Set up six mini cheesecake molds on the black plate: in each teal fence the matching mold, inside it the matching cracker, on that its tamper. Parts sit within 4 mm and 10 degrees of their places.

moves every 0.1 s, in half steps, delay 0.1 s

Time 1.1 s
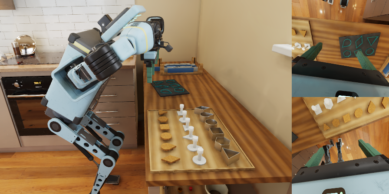C523 R502578476501600500486501401110e461543413 L513580562500600500514500599110e503541637

hold
B500499500
B502496498
B504492497
B505488495
B506485493
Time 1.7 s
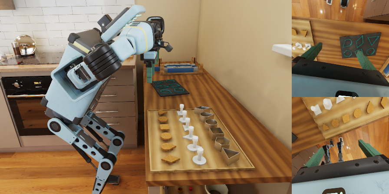C523 R502578474501600500486500401110e461543411 L513579560500600500515500599110e504541635

B508481492
B510478491
B511475489
B512472488
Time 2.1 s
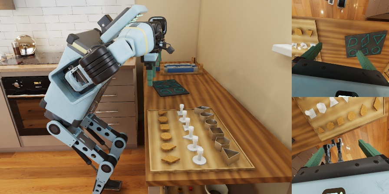C523 R503578464501600500483500401110e460543401 L516579549500600500517500599110e508541624

B513469487
B514466486
B515465485
B515464484
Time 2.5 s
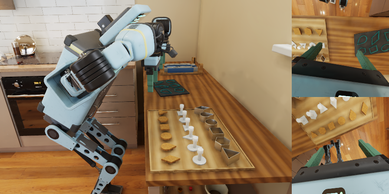C523 R503578446501600500480500402110e459543385 L519580531500600500521500598110e515541607

B516462484
B516461484
B516461483
B516461483
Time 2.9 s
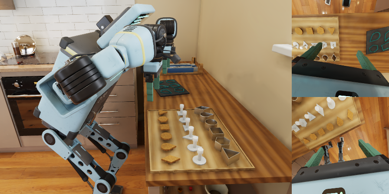C523 R503578425501600500475501403110e455543366 L523580509500600500526500597110e523541584

B516462484
B516462484
B516464484
B515465485
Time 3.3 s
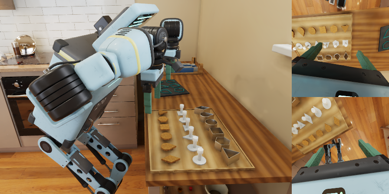C523 R501578402501600500470501405110e451543346 L526580485500600500531500595110e529541561

B514467486
B513469487
B512472488
B511475489
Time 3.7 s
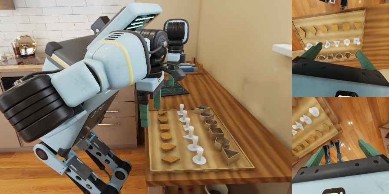C523 R499578383501600500466501406110e446543329 L527580465500600500535500594110e534541540

B509478490
B508481492
B507485494
B505489495
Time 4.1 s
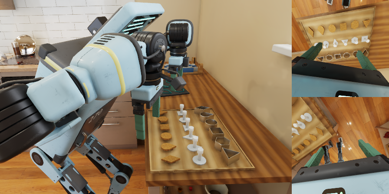C523 R497578370501600500463501407110e443543318 L528580451500600500537500593110e536541526

B503492496
hold
hold
hold
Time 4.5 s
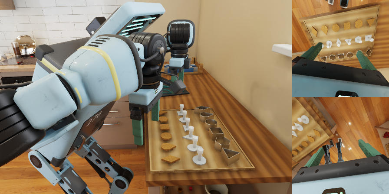C523 R496578365501600500462501407110e441543314 L528579445500600500538500592110e537541521

hold
hold
R499500498 L500500500500500500460
R494496496 L508506510500498500460
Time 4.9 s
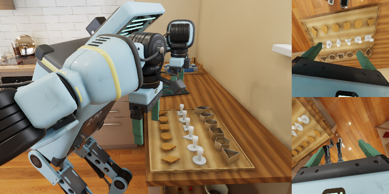C523 R496578365501600500462501407110e441543314 L528580446500600500538500592110e537541521

R486490492 L516514519500492500460
R474480482 L524522529500482500465
R462472474 L528524534500470500500
R457470472 L525520531500464500500
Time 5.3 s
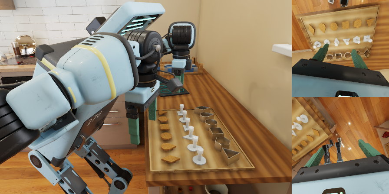C523 R493576363501600500462500407110e438543313 L531582450500600500532500595065e537544525

R457472474 L520516524500462500500
R469478480 L519516521500462500500e493502520
R480486487 L516514519500462500500e491498521
R491494495 L515512518500464500500
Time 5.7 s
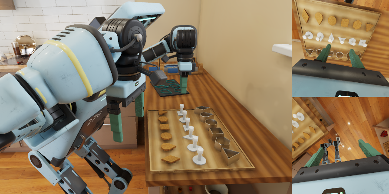C523 R485570358501600500462501407110e430544310 L536586455499600500505500600059e536546531

L515510516500464500500
L515512516500462500500
L513512516500462500500
L513512516500464500500
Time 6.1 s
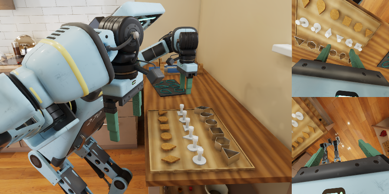C523 R484569357501600500462501407110e429544310 L539589459499600500477500597059e535547535

L513510516500464500500
L515510516500462500500
L515510516500462500500e491498516
L513512516500464500500
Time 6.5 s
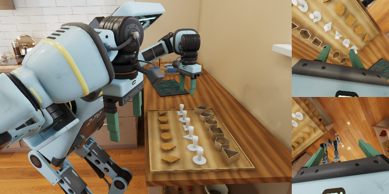C523 R484569357501600500462500407110e429544310 L542591462499600500450500587059e534549539

L513510516499464498500
L515512516500462500500
L515512516500462500500
L513512516500464500500
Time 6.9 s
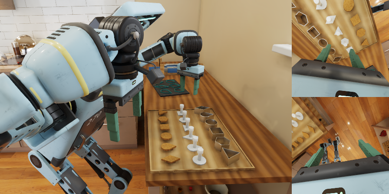C523 R484569357501600500462500407110e429544310 L546594466499600499426500567059e532550542

L513512516500464500500
L513512516502462499500
L515510516502462499500e493496509
L515510516500464500500
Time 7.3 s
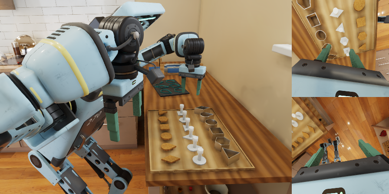C523 R484569357501600500462500407110e429544310 L548596469500600500411500546059e532551544

L513510516500464500500
L513512516500462500500
L515512516500462500500
L515512516500464500500
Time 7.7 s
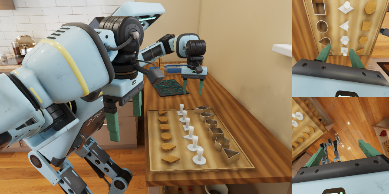C523 R484569357501600500462500407110e429544310 L551599473500600500402500520059e530551547

L513512516500464500500
L513510516500462500500
L513510516500462500500
L513512516500464500500e493500509
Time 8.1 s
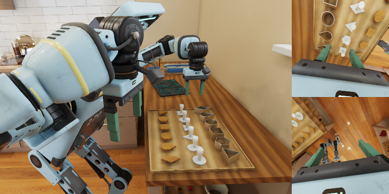C523 R484569357501600500462500407110e429544310 L554601476499600500400499492059e529553549

L513512516499464498500
L515512516499464498500
L513512516500462500500
L513512516500462500500
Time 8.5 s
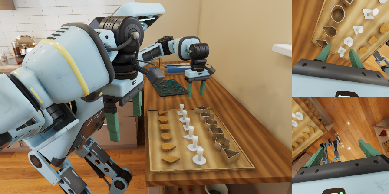C523 R484569357501600500462500407110e429544310 L557604480500600499406500465059e528554552

L515512516502464499500
L515512516500464500500
L513514516500462500500
L514516518500462500500e495504509
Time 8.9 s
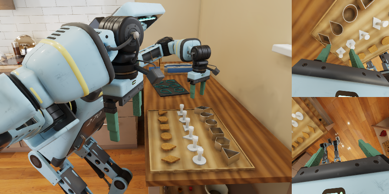C523 R484569357501600500462500407110e429544310 L561607484500600500422500437059e527556554

L516516519500464500500e494498507
L520520524500464500500e495506509
L524526529500464500500
L532536537500472500500
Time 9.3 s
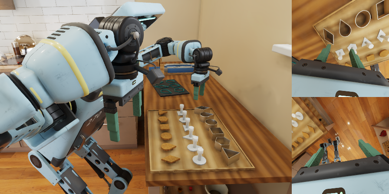C523 R484569357501600500462500407110e429544310 L564610488500600500440500420059e526557555

L536544542502482499500
L528538534
L517524521500498500500
L508510510
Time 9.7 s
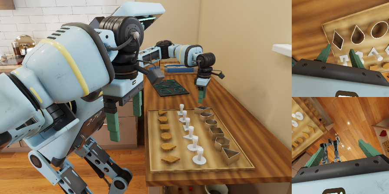C523 R484569357501600500462500407110e429544310 L571618495500600500453500412059e525561558

L503504503
hold
L500500500
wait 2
L502508499500500500494
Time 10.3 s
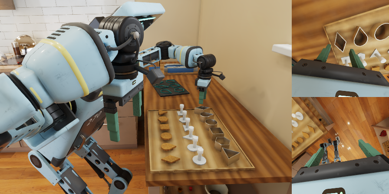C523 R484569357501600500462500407110e429544310 L572620497500600500453500412059e525562558

L504520499
L504536499
L504546499499502498500
L500552500e502508499
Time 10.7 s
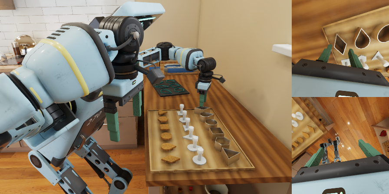C523 R484569357501600500462500407110e429544310 L572625496500600500453500412053e525563558

L500548500
L500534500500500500500
L500522500
L500510500
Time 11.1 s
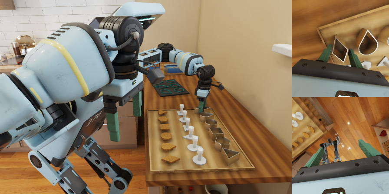C523 R484569357501600500462500407110e429544310 L572635496500600500452500412053e526565557

hold
L500500500
L500500500500500500480
hold
hold
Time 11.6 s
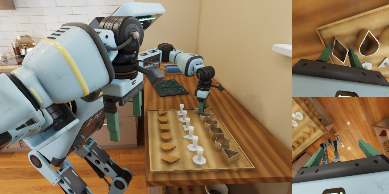C523 R484569357501600500462500407110e429544310 L572635496500600500452500412049e526565557

hold
hold
hold
L500486500500500500490
L501468502
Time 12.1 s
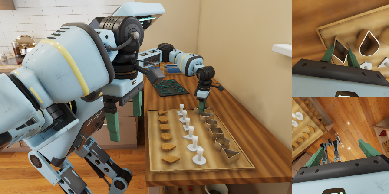C523 R484569357501600500462500407110e429544310 L572634496500600500452500412041e526565557

L498438505
L492416514
L483412534
L473420558
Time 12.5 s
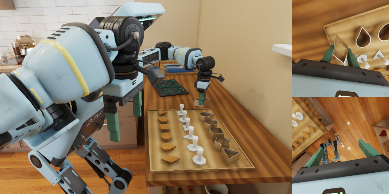C523 R484569357501600500462500407110e429544310 L571620499501600500452500412041e524563559

L462440577501502502500
L456462590501504502500
L453482598501504502500
L452494603501504502500
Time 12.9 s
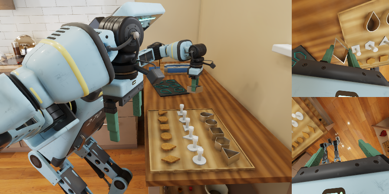C523 R484569357501600500462501407110e429544310 L563609516500600500450500413041e512566570

L450500603501504502500
Re500500500 L450502603500506500500e415540542
L450500603502506499500
L448500609503504501500
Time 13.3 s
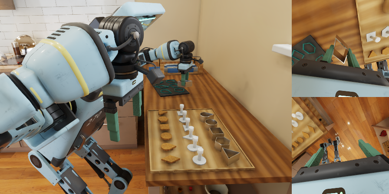C523 R484569357501600500462501407110e429544310 L553609537500600499447500415041e495576580

Re500500500 L449500606501504502500e411512524
Re500500500 L452500601501506502500e412492517
Re500500500 L452500601e411480514
L452500603502504499500e415470508
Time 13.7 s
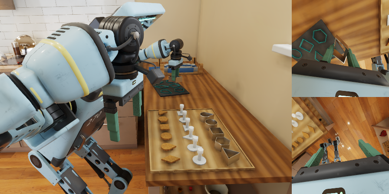C523 R484569357501600500462501407110e429544310 L542608560500600499444499417041e476579586

L450500603502504499500e417460502
L450502603500504500500e421446497
L452510601500504500500e431456493
L453520598502504499500e448480493
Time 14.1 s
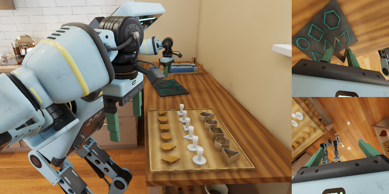C523 R484569357501600500462500407110e429544310 L532609582500600499442499419041e457570586

L457534588e459500495
L464542572e468508495
L476536548e484506498
L487526527e488506498
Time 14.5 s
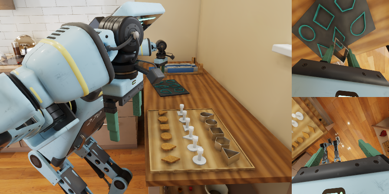C523 R484569357501600500462500407110e429544310 L523617600500600500440500420041e448568585

L494516511
L497512503
hold
L500502500
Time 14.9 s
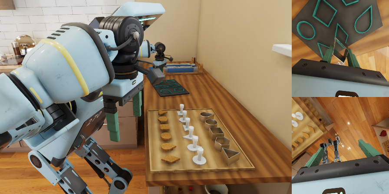C523 R484569357501600500462500407110e429544310 L522620602501600500440500420041e446569585

L500502500
hold
hold
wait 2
L509510494
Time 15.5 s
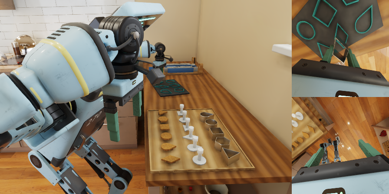C523 R484569357501600500462500407110e429544310 L522620602501600500441500420041e446569585

L517522489
L519538488501502502500
L518548491
L510546494e510516503
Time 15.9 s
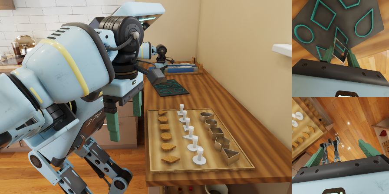C523 R484569357501600500462500407110e429544310 L525625600500600500440500420041e449570585

L503536497
L502524499
L500516500
L500508500
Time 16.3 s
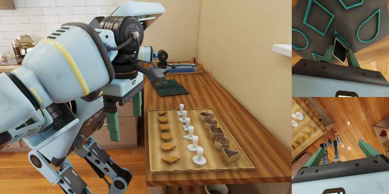C523 R484569357501600500462500407110e429544310 L526633599500600500440500420041e450572586

hold
hold
L500502500500500500510
L500502500500500500509
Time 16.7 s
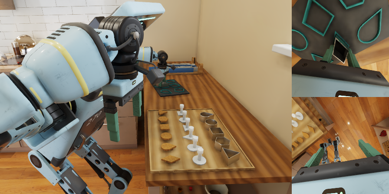C523 R484569357501600500462500407110e429544310 L526634599500600500440500420041e450572586

hold
hold
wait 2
L500486500
L499468498
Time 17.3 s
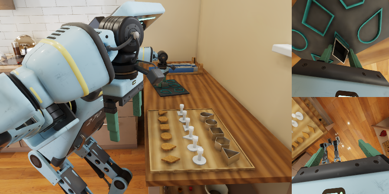C523 R484569357501600500462500407110e429544310 L526634599500600500440500420050e450572586

L503444490
L510424477e509490501
L520424451e518490502
L527436427500498500519e527490502
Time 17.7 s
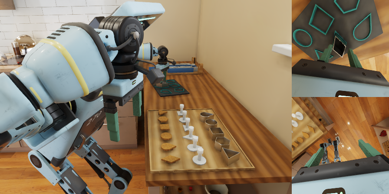C523 R484569357501600500462500407110e429544310 L528621596500600500440501420050e451569586

L533456410e536494503
L537476402e545500504
L538490399498498501500e551502504
R500500500 L539496397e561504502
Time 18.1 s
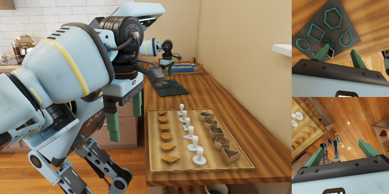C523 R484569357501600500462500407110e429544310 L534613579500600501440501420069e457569586

L539500397498498501500e562502499
L539502397499496498500e573508495
L539502397
L539498397499498498500
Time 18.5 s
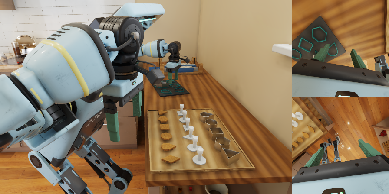C523 R484569357501600500462500407110e429545310 L542613557500600500442500418069e471570586

L537502397498498501500
L537500397498498501500
L537500397500498500500
L539500397500496500500
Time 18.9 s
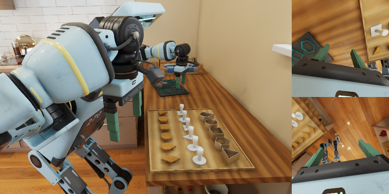C523 R484569357501600500462500407110e429544310 L550612534500600500444500417069e491572582

L539502397
L537502397499498498500
L537502397499498498500
L537502397e582508431
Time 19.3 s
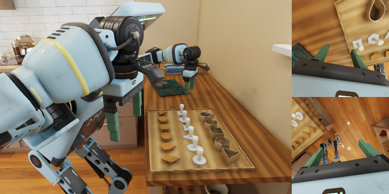C523 R484569357501600500462500407110e429544310 L558613512500600500446500416069e512575571

L537508397500498500500
L537516402
L533530410
L528536424
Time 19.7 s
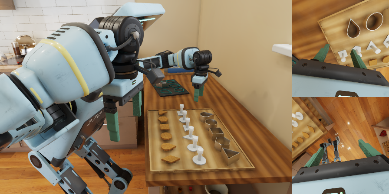C523 R484569357501600500462500407110e429544310 L566614490500600501447500415069e529578555

L518530448
L511522472
L505512490
L503504497
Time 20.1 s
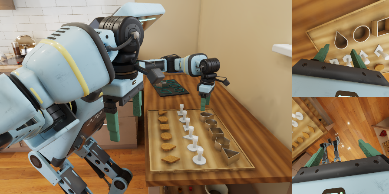C523 R484569357501600500462500407110e429544310 L570621478499600501447500415069e535581545

hold
hold
hold
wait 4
L500512500500500500494
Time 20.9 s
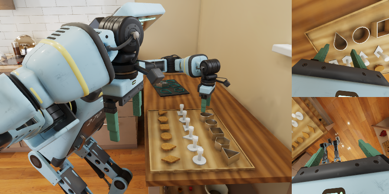C523 R484569357501600500462500407110e429544310 L570621478500600500447500415069e535581545

L502528499
L503548501
L500558500
L500548500
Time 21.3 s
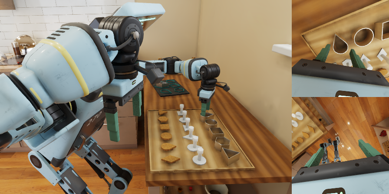C523 R484569357501600500462500407110e429544310 L571629478500600501447500415063e535583545

L500532500
L500516500
hold
hold
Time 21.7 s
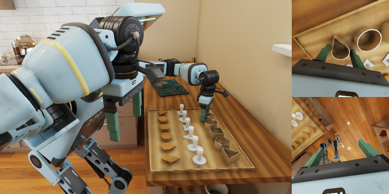C523 R484569357501600500462500407110e429544310 L571635478500600500447500415063e534586545

L500500500500500500479
hold
hold
hold
hold
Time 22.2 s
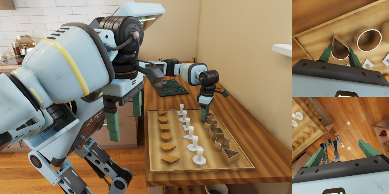C523 R484569357501600500462500407110e429544310 L571635478500600500447500415051e534586545

hold
L500486500
L500468500
L498442505e500474504
L494422513e497464510
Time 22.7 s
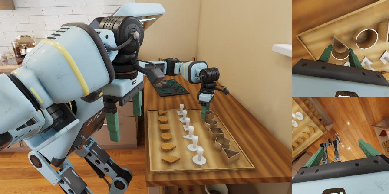C523 R484569357501600500462500407110e429544310 L571630478500600500447500415051e535585545

L486412531500502500500
L476420554500506500500
L470440576498512501500
L464460589499518503500
